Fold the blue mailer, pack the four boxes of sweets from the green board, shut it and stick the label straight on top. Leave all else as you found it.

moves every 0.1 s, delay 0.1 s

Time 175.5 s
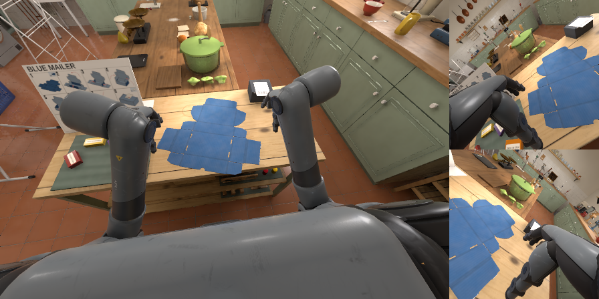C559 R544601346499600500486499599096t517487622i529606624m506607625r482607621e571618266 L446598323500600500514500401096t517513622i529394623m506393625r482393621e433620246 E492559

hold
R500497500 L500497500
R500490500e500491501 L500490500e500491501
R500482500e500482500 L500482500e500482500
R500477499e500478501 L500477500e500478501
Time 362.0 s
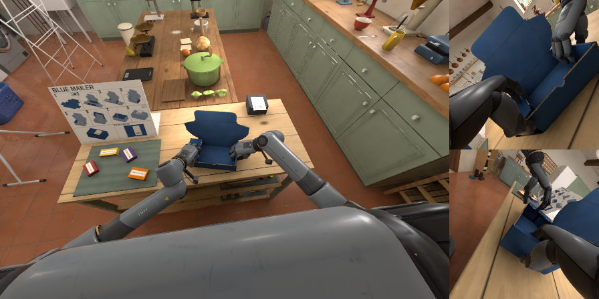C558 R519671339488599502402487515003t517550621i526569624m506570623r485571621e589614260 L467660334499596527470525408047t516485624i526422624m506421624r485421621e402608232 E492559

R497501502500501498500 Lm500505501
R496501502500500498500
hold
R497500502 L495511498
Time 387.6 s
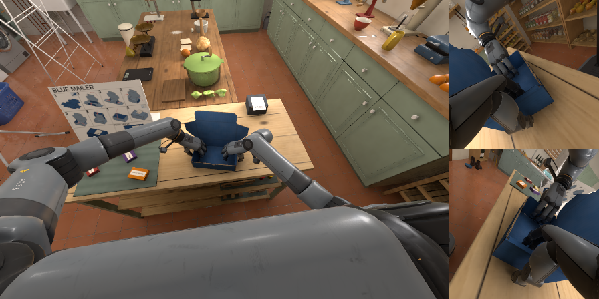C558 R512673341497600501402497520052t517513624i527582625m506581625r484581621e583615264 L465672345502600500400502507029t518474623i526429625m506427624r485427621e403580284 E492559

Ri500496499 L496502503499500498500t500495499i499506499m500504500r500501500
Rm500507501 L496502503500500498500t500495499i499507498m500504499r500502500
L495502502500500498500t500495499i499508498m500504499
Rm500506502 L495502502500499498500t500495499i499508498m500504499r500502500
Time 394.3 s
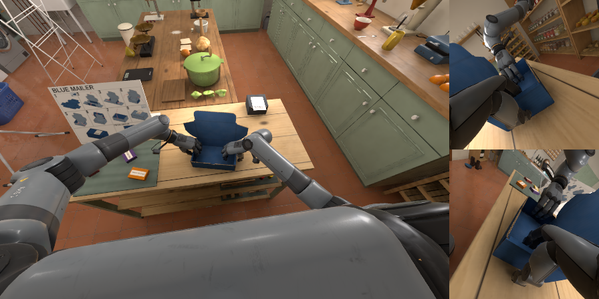C558 R511673341497600501402497520052t517513624i527581625m506581625r484581621e583616264 L463670345519598499402519507008t518463623i525439625m506438625r486436621e402584280 E492559

Lt503476489i499518493m500509496r500504499
Rm500497501 L497500502t505467482i498524489m500512495r500505498
L498500502500499501500t505469483m500512495r500505498
L498500502500499502500i498524489m500513495
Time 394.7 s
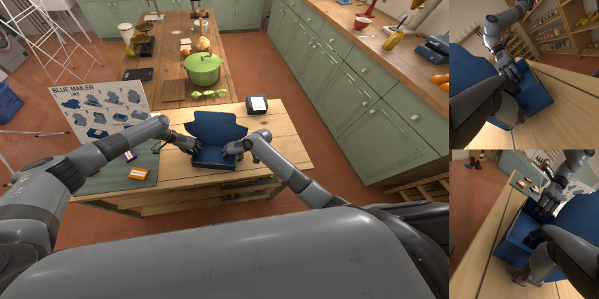C558 R511673341497600501402497520052t517513624i527581625m506581625r484581621e583616264 L463670345518598499402518506003t517459621i525440625m506439624r486437620e402584280 E492559

Rm500498501 L498500502500500503500
L499502502500500505500m500513494
Rm500498500 L500503502500500508500
Ri500500499 L500504502500500510500e500489507
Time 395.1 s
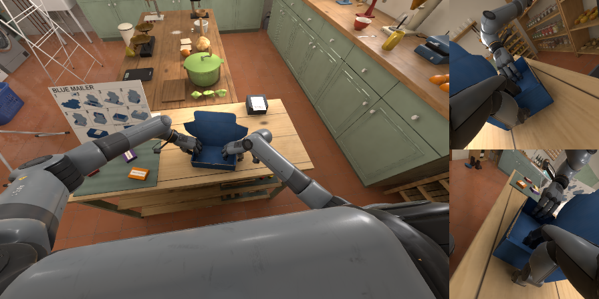C558 R512673341497600501402497520052t517513624i527581625m506581625r484581621e583616264 L463670345512599499401512507003t517459621i525441625m506439624r486437620e402582282 E492559

L500506502500500510500e501489508
L499507502501499510500
L499508502501499510500
Ri500498501 L499510502500500509500t505468482r500502500
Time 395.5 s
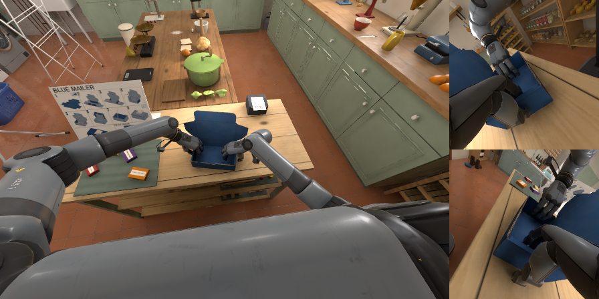C558 R512674342498600502402497521053t517513624i527582624m506581624r484581621e582616264 L463670346498600501400498506003t517460622i525441624m506440624r486438619e402578285 E492559

L498511502500500509500
L498512502500500508500
L498513502500500507500m500511496r500503499
R503510499 L497513502
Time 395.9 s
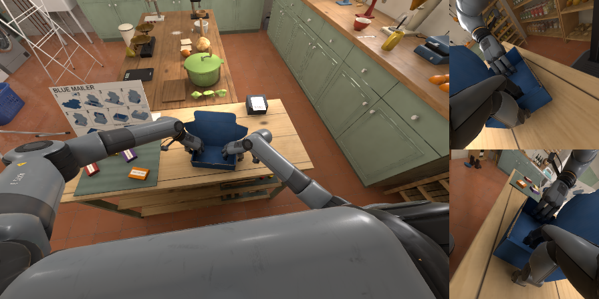C558 R512674342497600502402497521053t517513624i527582625m506582625r484581621e582616265 L463670346487599502401487507003t517461622i524442624m506441623r486439619e403576288 E492559

Ri500497500
L496513502499499502500
hold
Rm500496501
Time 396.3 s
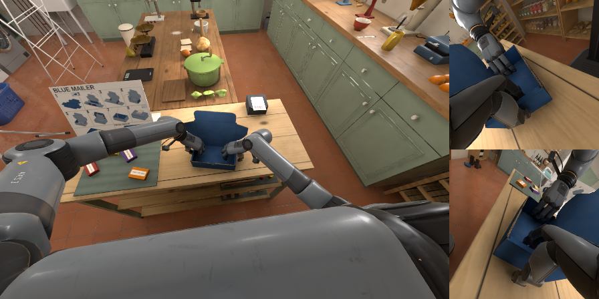C558 R512673342497600502402497521053t517513624i527582625m506582625r484581621e582616265 L463670346487599501401487506003t517461622i524442624m506441623r486439619e403575288 E492559

Ri500496500
L497511502499500500500t504472486i499518492m500508497r500501500
Rm500496500 L498508502499500498500t503479491i499514495m500506499
L498506502499499497500t502484493i499511496m500504499r500500501
L498504502499499496500t502487495i499509497m500503499
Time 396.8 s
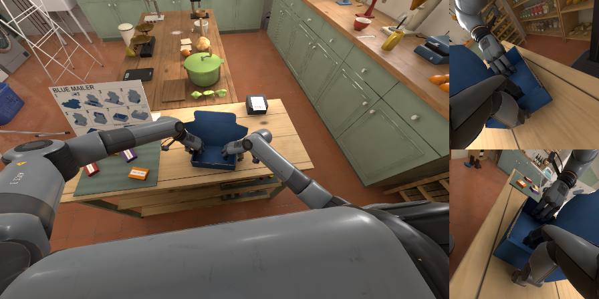C558 R512673341497600501402497521052t517513624i527581625m506581624r484581621e583616264 L464670346491600501401491506004t517462622i524442624m506441623r486439620e403576286 E492559

L499504502499500496500t501489496i499508497m500503499
L499504502499500496500t501491497i499507498m500502500
L499504502500500497500t501492498i500506499
hold
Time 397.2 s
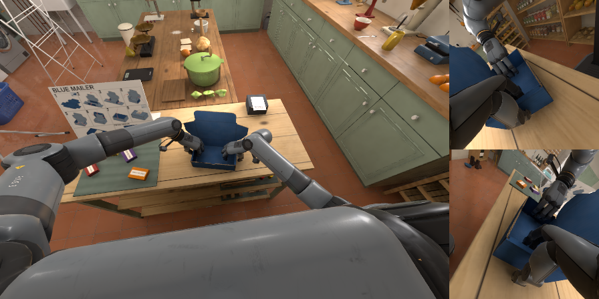C558 R512673341497600501402497521051t517513624i527581625m506581624r484581621e583616264 L464670345496600500400496506005t517463622i524442624m506440624r486439621e403577285 E492559

Lt501493498i500505498
Lm500502499
Rm500498501 Lt500494498
R505503499
R504493499 Li500504499m500501500
R502478500i500500499m500497500
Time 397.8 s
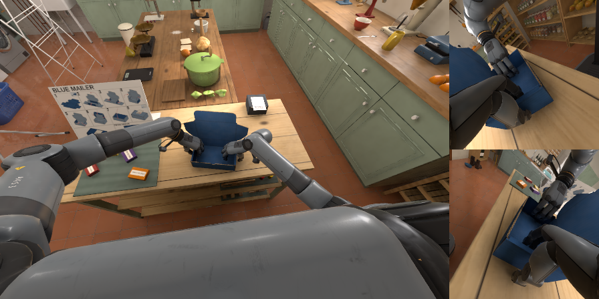C558 R513673341499600500402499521050t517513624i526579625m506580625r484581621e583615263 L464670345497600500400497506005t517463623i524442624m506441624r486439621e402578284 E492559

R499463501500502499500i500502500m500501500e503499499
R498458500500504499500m500502499
R495459499499505500500 L499502500
R489469499501508501500
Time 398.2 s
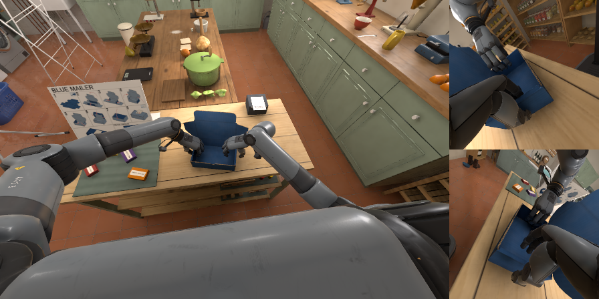C558 R512655340500600500403500526051t517513624i527581625m506580625r484581621e585615263 L464670345496600500400496506006t517463622i525442624m506440624r486439621e402577284 E492559

R480485498504513502500
R474496496506516503500
R473499493506517503500
R475501491506517503500
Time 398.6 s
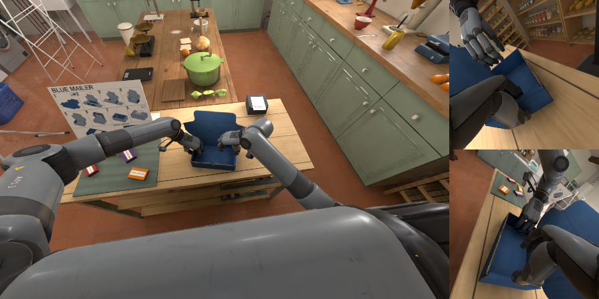C558 R504651339497600506410495543051t517513624i527581625m506581624r484581621e578618256 L464670345496600500400496506005t517463622i525442624m506440624r486439621e402577284 E492559

R477502489507517504500
R479502487507516504500
R481502486507516503500
R483503486507517503500e479501465
